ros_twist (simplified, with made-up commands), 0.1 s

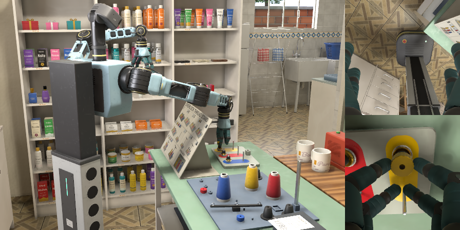R 595 -315 64, 0 0 -100, 70 71 0, 22, tips 18 -19 131, 19 19 131, -19 8 128, -19 -10 128. L 472 147 417, 0 0 -100, 0 -100 0, 112, tips 19 66 131, 19 -66 131, -19 -66 131, -19 66 131. Base. Camera -1009 -1306 672, 75 62 -24, 64 -77 -1

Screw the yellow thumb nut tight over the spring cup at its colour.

right_twist: {linear: {x: -0.029, y: -0.011, z: 0.007}, angular: {x: 0.00, y: 0.01, z: -2.08}}
right_gripper: {position: 0.007}
right_thumb: {thumb_x: 0.000, thumb_y: 0.000, thumb_z: 0.000}
right_index: {index_x: 0.000, index_y: 0.000, index_z: 0.000}
right_middle: {middle_x: 0.000, middle_y: 0.000, middle_z: 0.000}
right_ring: {ring_x: 0.000, ring_y: 0.000, ring_z: 0.000}
left_twist: {linear: {x: 0.000, y: 0.000, z: 0.000}, angular: {x: 0.00, y: 0.00, z: 0.00}}
left_gripper: {position: 0.112}
left_thumb: {thumb_x: 0.000, thumb_y: 0.000, thumb_z: 0.000}
left_index: {index_x: 0.000, index_y: 0.000, index_z: 0.000}
left_middle: {middle_x: 0.000, middle_y: 0.000, middle_z: 0.000}
left_ring: {ring_x: 0.000, ring_y: 0.000, ring_z: 0.000}
cmd_vel: {linear: {x: 0.000, y: 0.000}, angular: {z: 0.00}}
